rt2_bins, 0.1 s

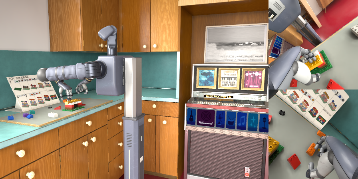R 446 -156 99, 0 0 -100, 100 3 0, 27, tips 16 18 106, 17 76 108, 6 43 74, -10 40 66, -22 39 60. L 444 55 93, -1 0 -100, 100 4 -1, 42, tips 15 -19 125, 24 -76 126, 6 -76 126, -10 -40 66, -22 -39 59. Base. Camera -810 1489 413, 42 -90 -13, -91 -42 -1

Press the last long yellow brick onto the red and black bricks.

0 128 128 128 128 128 128 184 128 128 128 128 128 128 128 128 128 128 128 128 128 128 128 128 128 128 128 128 128 142 128 128 128 128 128 128 128 128 128 128 128 128 128 128 128 128 128 128
